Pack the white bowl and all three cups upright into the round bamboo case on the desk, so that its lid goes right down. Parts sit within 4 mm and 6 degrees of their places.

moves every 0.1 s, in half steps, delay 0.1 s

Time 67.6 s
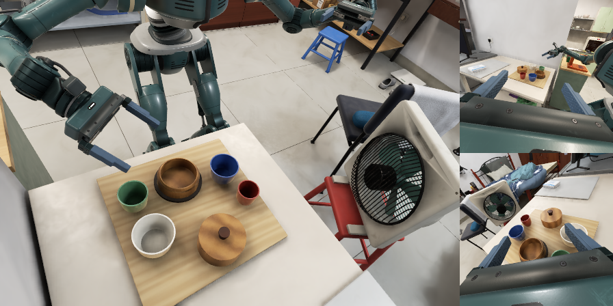C550 R480610339586543473467507406110e384603408 L602578455436508423424510564110e596616542

hold
hold
hold
R507506481501506503500
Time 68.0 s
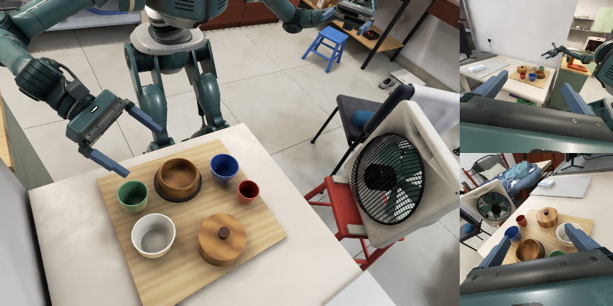C550 R480610338586543472466506406110e384603408 L602578455436508423424510564110e596616542

R514516458501512507500
R523526431500518509500
R529534414501522512500
R533544407502526514500
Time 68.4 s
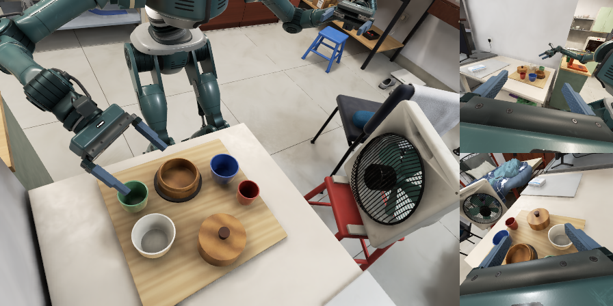C550 R485616325579549462455505411110e393604400 L602578455436508423424510564110e596616542

R532552409501528516500
R526558426501522512500
R518556446500514509500
R510544471500508504500
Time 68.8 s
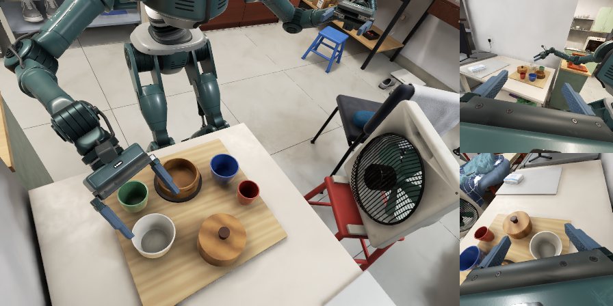C550 R490627309567556452441501419110e407609393 L602578455436508423424510564110e596616542

R504528488
R501514498
hold
hold
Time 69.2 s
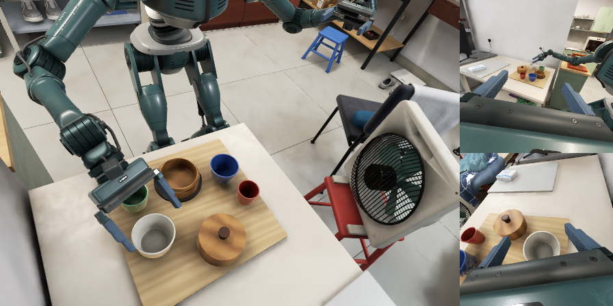C550 R491631308566556451440500420110e408611393 L602578455436508423424510564110e596616542

hold
hold
R500516500
R499534502
R499550502
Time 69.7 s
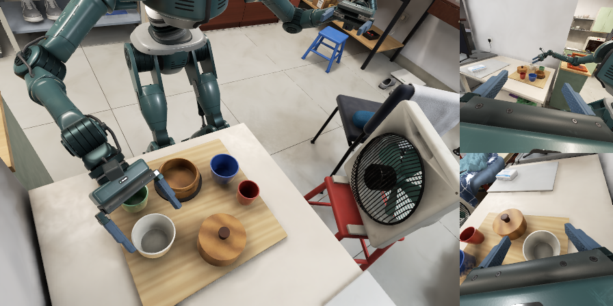C550 R491635308566556451440500420110e409612393 L602578455436508423424510564110e596616542

R497552501497500501500
R500540500
R500524500500500500476
R500512500
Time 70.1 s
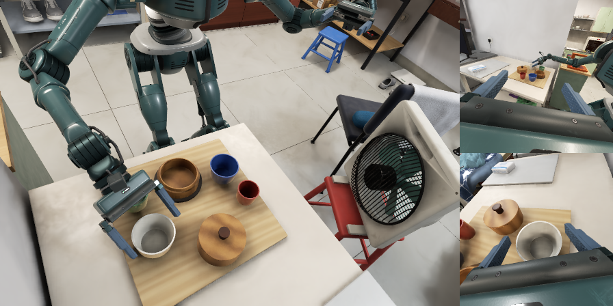C550 R491643308566556450440500420109e409615395 L602578455436508423424510564110e596616542

hold
hold
hold
hold
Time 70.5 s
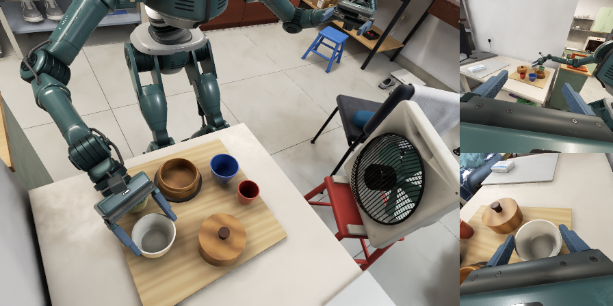C550 R490644308566556450440500420089e409615395 L602578455436508423424510564110e596616542

hold
R500500500500500500496
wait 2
R499482502
R502460505
R505434518
R508426538
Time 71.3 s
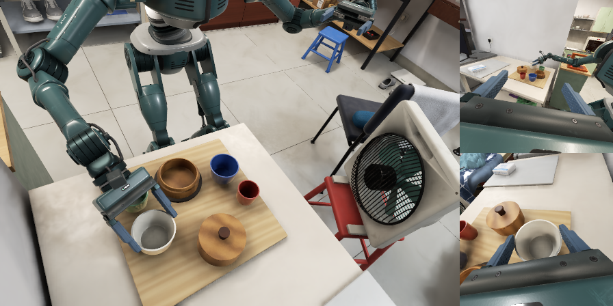C550 R491636310566556450440500420089e407612395 L602578455436508423424510564110e596616542

R511438563
R517462587
R520484599
R521494602
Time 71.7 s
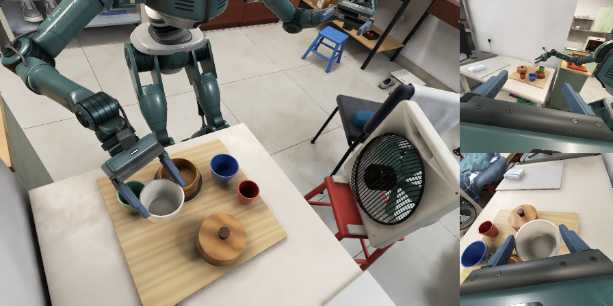C550 R494627327566556450440499420089e399609398 L602578455436508423424510564110e596616542

R523502603
R522508600
R516520580
R513534555501498498500
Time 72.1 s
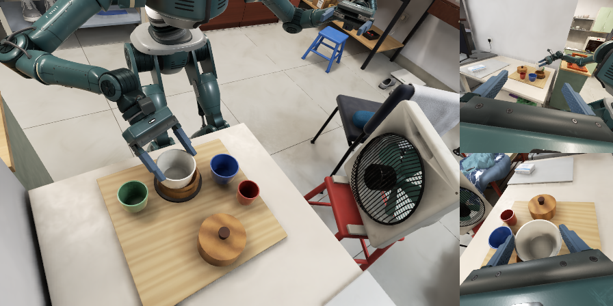C550 R498629347566556450440499420089e395612404 L602578455436508423424510564110e596616542

R508544529
R504546511
R499534502
R500518500
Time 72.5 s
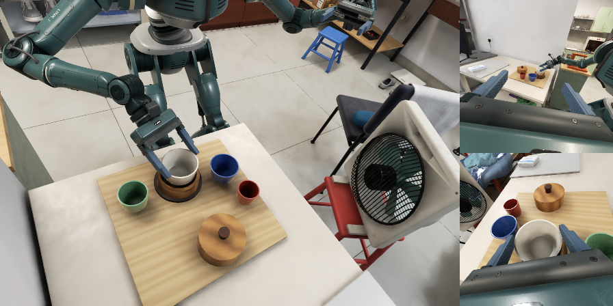C550 R499637351566556450440500420089e394616407 L602578455436508423424510564110e596616542

hold
hold
hold
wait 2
R499510497
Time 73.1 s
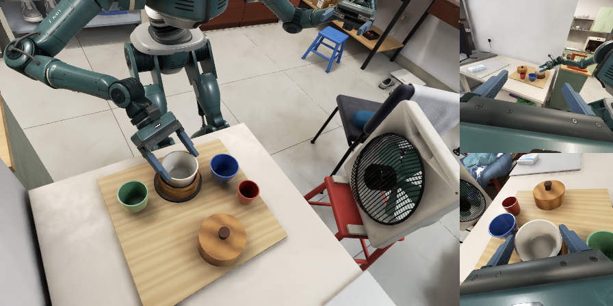C550 R499638351566556450440500420089e395616407 L602578455436508423424510564110e596616542

R497520496
R497520496
R498512499500500500510
R500506500500500500508
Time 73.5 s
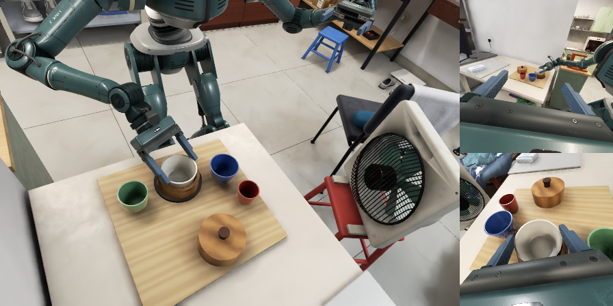C550 R499642350566556450440500420089e395617408 L602578455436508423424510564110e596616542

hold
hold
hold
hold
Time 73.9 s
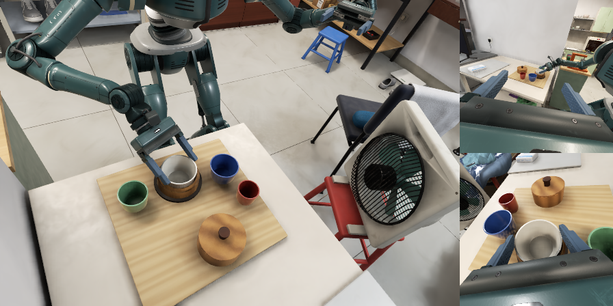C550 R499642350566556450440500420096e395617408 L602578455436508423424510564110e596616542

hold
hold
R500478500
R505456503
R530444511499496502500
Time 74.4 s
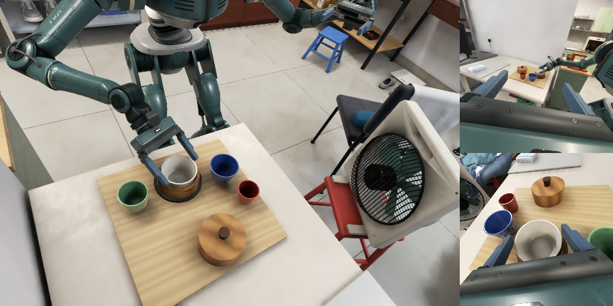C550 R499639350566556450440500420097e395616407 L602578455436508423424510564110e596616542

R562446520501490503500
R588462526501488503500
R600484532502488501500
R595500529502490501500
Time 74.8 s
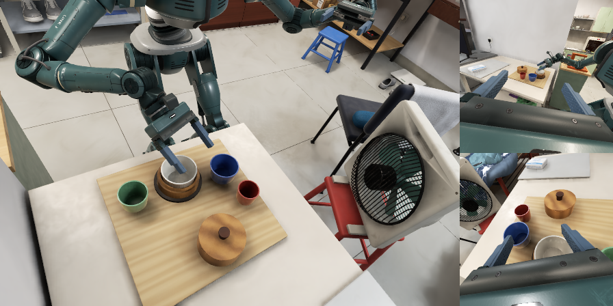C550 R513629354569557455446499416097e410621400 L602578455436508423424510564110e596616542

R580506524501492503500
R552508517499494502500
R527510509500496500500
hold
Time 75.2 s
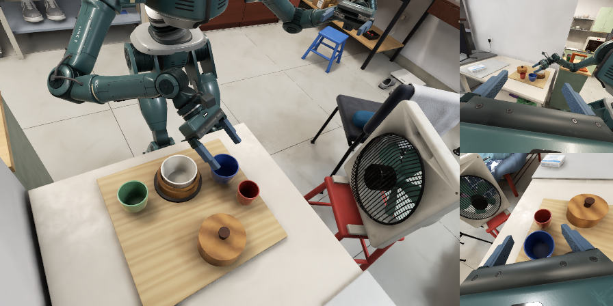C550 R528631359570558459450499413097e422625398 L602578455436508423424510564110e596616542

R502502501
hold
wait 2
R500516500
R498532499
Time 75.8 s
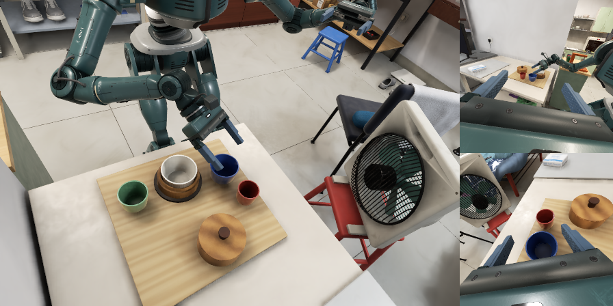C550 R528631359571558460451499413097e421625399 L602578455436508423424510564110e596616542

R498544499
R499546497
R501536498
R501522498500500500478
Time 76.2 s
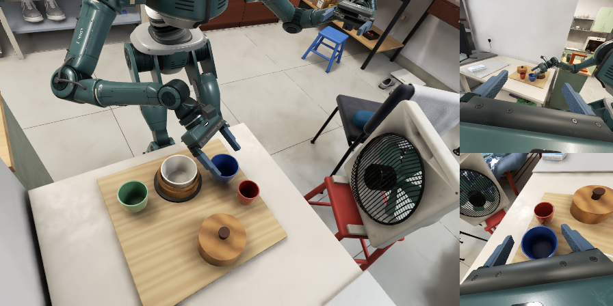C550 R528641359571558460451500413097e420628402 L602578455436508423424510564110e596616542

R500510500
R500506500
hold
hold
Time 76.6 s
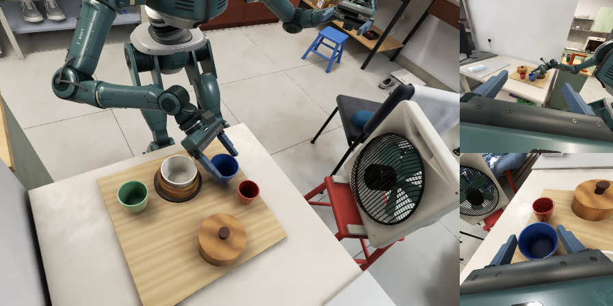C550 R528643359571558460451500413079e420628402 L602578455436508423424510564110e596616542

hold
R500502500500500500494
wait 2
R498484499
R496462500
R488434496500502500500
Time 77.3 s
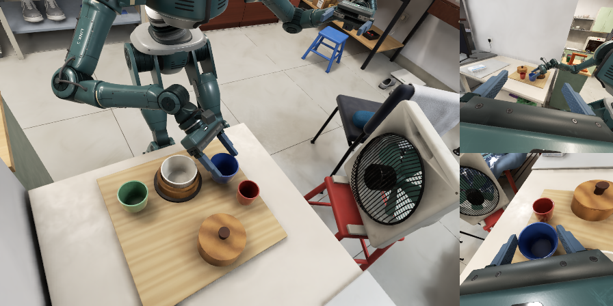C550 R528639359571558460451500413079e420627401 L602578455436508423424510564110e596616542

R476422495500504500500e488468474
R453426488500506500500
R431442481500508500500
R414468475501510498500
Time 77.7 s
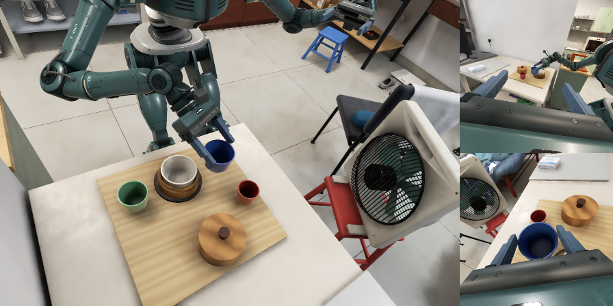C550 R518624356569559457447499415079e413620397 L602578455436508423424510564110e596616542

R408490474501512498500
R416508476500510500500
R431520481499508502500
R457534488
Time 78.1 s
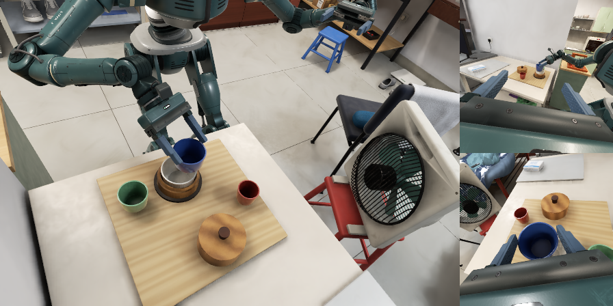C550 R500625351565559452441500419079e397613402 L602578455436508423424510564110e596616542

R483544494500502500500
R496548498
R500544500
R500532500
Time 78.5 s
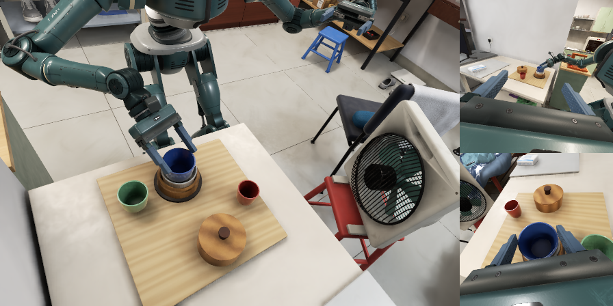C550 R498635350565559451440500420079e395615406 L602578455436508423424510564110e596616542

R500516500
R500506500
hold
hold
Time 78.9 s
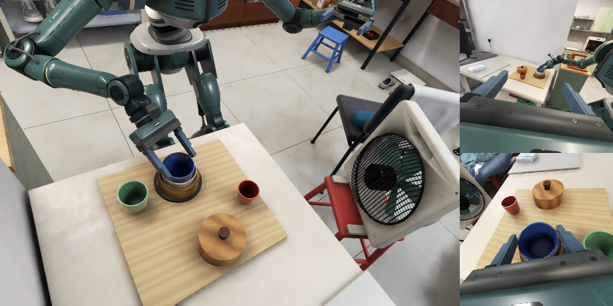C550 R498637350565559451440500420079e395616407 L602578455436508423424510564110e596616542

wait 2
R503506499
R503512499
R500510500
R500506500500500500510
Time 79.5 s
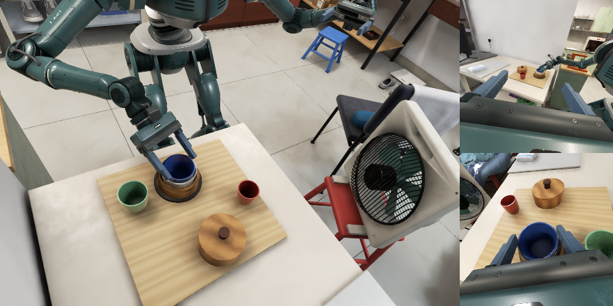C550 R498639350565559451440500420079e395617407 L602578455436508423424510564110e596616542

R500502500498500499507
hold
hold
hold
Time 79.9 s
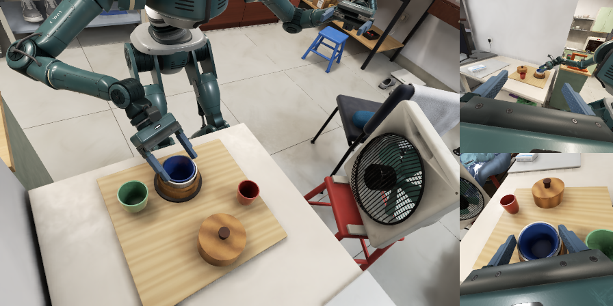C550 R498639350565558451440499420086e395617408 L602578455436508423424510564110e596616542

hold
R496482498
R490462493
R468454475
R442462455
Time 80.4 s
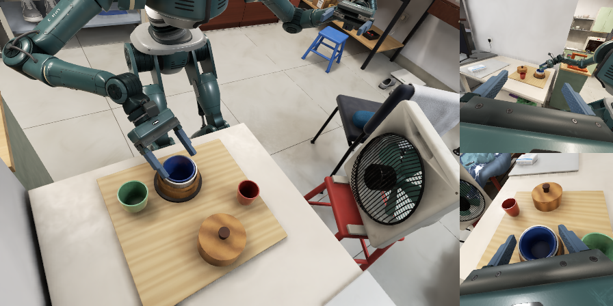C550 R495633348565558451440499420086e393613406 L602578455436508423424510564110e596616542

R424478442
R419492438
R426502443500502500500
R438506454
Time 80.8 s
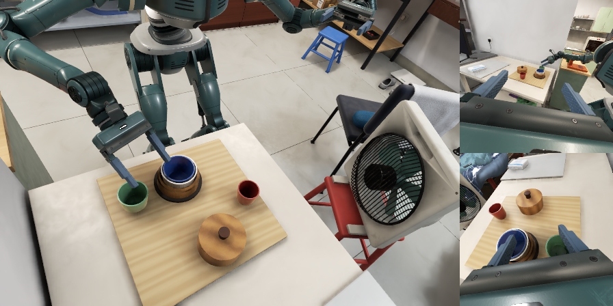C550 R479630336565558451440500420086e383598407 L602578455436508423424510564110e596616542

R461510470
R481510484
R494508495
hold
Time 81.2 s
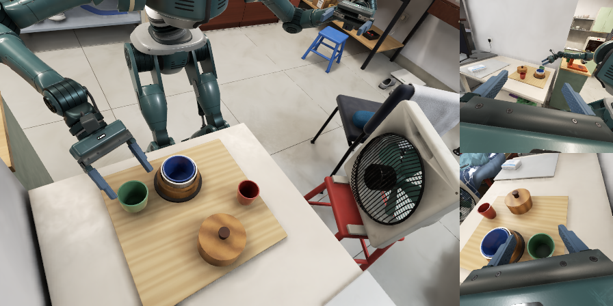C550 R474632331565558451440500420086e382595407 L602578455436508423424510564110e596616542

hold
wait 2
R500514500
R500530500
R500544500
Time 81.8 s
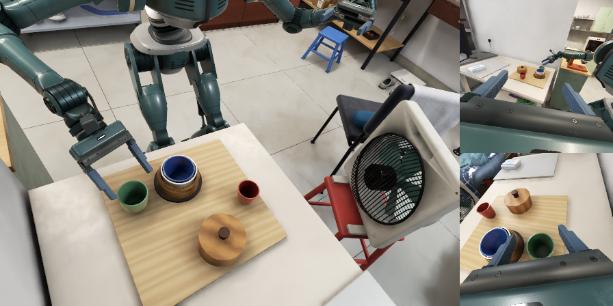C550 R474634331565558451440499420086e382597408 L602578455436508423424510564110e596616542

R502546501
R502536501
R500522500501500503478
R500510500
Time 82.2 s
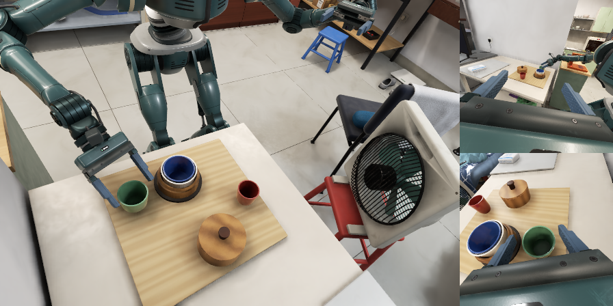C550 R474642332565558451440499420086e383601408 L602578455436508423424510564110e596616542

R500504500500500500500
hold
hold
hold
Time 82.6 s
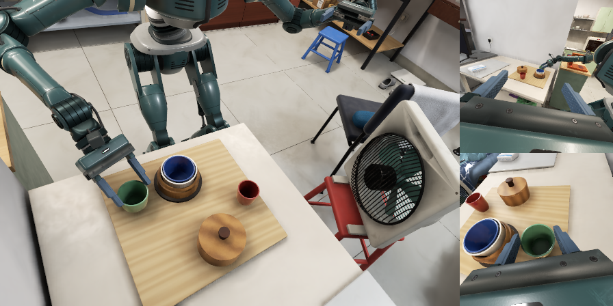C550 R474643332565558451440499420067e383601408 L602578455436508423424510564110e596616542

R500502500500500500494
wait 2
R500482500e496482496
R502460501
R506430505
R513418513
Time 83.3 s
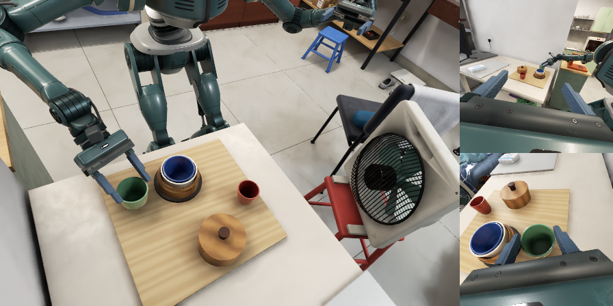C550 R475635332564559451440499420067e382596407 L602578455436508423424510564110e596616542

R535420529
R555434543
R572460553
R578486559
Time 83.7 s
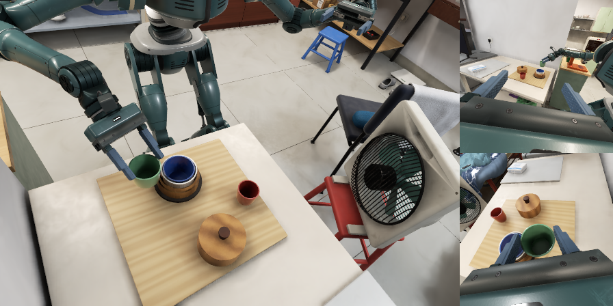C550 R485622340564559451440499420067e385598404 L602578455436508423424510564110e596616542

R574508557
R561524548501498498500
R539538530
R516546512
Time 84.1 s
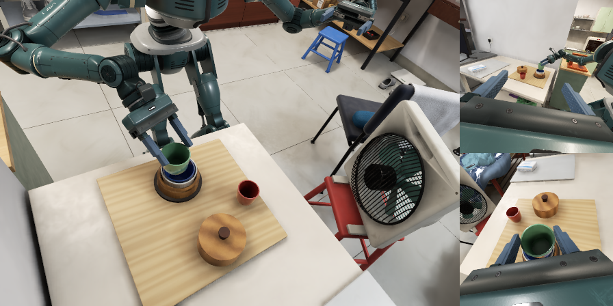C550 R498626350565558451440500420067e394610403 L602578455436508423424510564110e596616542

R503550504
R500546500
R500534500
R500518500
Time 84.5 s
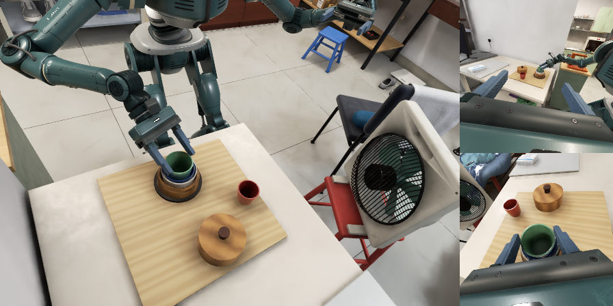C550 R498635350565558451440500420067e394614406 L602578455436508423424510564110e596616542

R500506500
hold
hold
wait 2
R500506500
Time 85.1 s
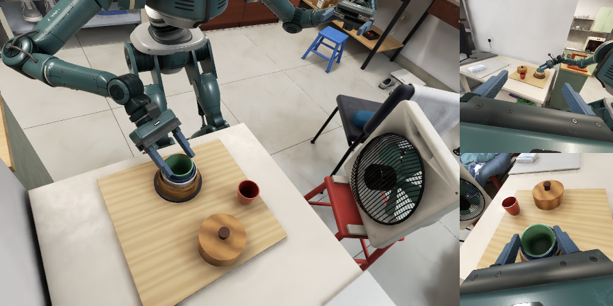C550 R498636351565558451440500420067e394615406 L602578455436508423424510564110e596616542

R500510500
R500510500
R500506500500500500510
R500502500500500500507
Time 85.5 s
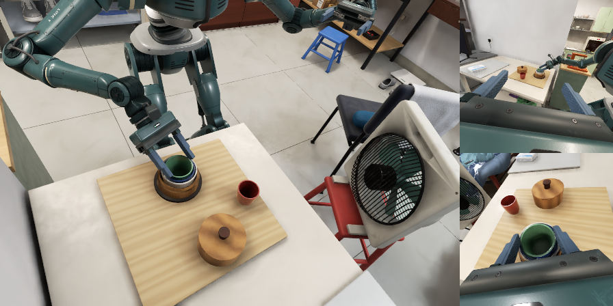C550 R498638350565558451440500420067e395615407 L602578455436508423424510564110e596616542

R500500500e497496496
Re497494496
hold
hold
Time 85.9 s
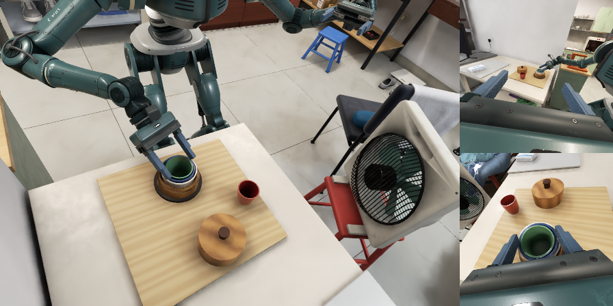C550 R498638350565558451440500420074e394615406 L602578455436508423424510564110e596616542

hold
R503484499
R510466498
R534456495498498499500
R561460490498496499500
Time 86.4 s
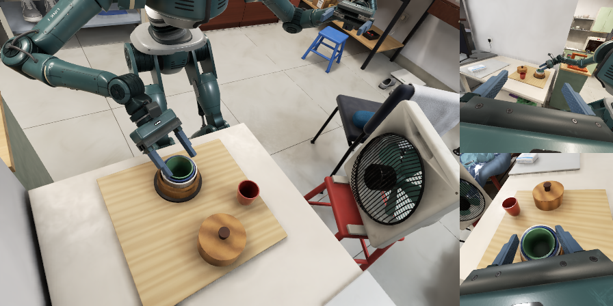C550 R500633350565558451440500420074e397615404 L602578455436508423424510564110e596616542

R584472484500494500500
R594486482500492500500
R598494482498492499500
R597498484498492499500
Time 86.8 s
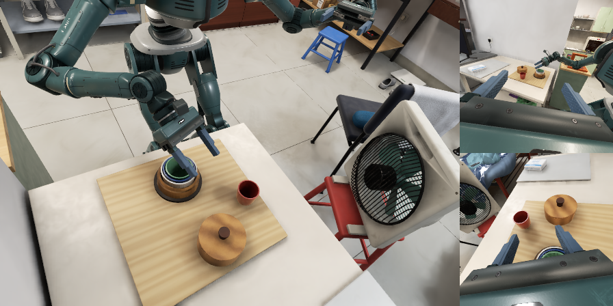C550 R518629347568558454444500417074e417620396 L602578455436508423424510564110e596616542

R597502484498492499500
R593506484498492499500
R576510486499494497500
R556512490499496497500
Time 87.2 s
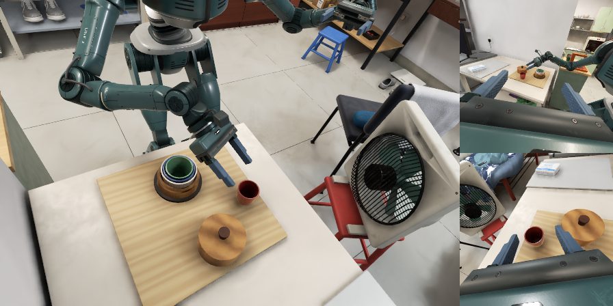C550 R538629343571557458449499414074e435621392 L602578455436508423424510564110e596616542

R532512494
R515510496
R504506497
hold
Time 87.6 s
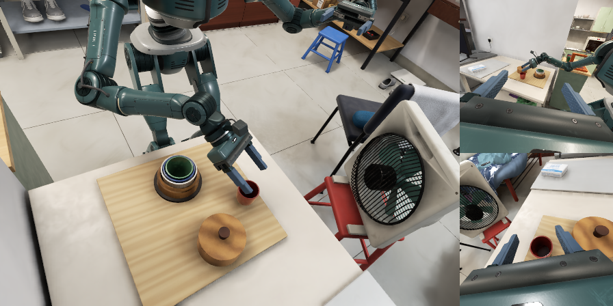C550 R545632342572556459450499413074e439622392 L602578455436508423424510564110e596616542

hold
hold
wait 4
R498500499
hold
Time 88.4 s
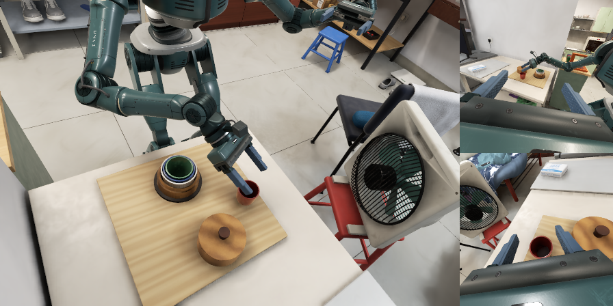C550 R544632342572556459450499413074e439622392 L602578455436508423424510564110e596616542

hold
hold
R500514500500498500500
R500530500
R498544499
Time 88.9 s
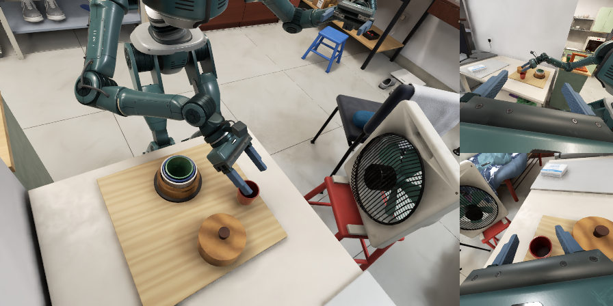C550 R544634342572556459451499413074e439623393 L602578455436508423424510564110e596616542

R497546501
R497538501
R500522500500500500477
R500512500
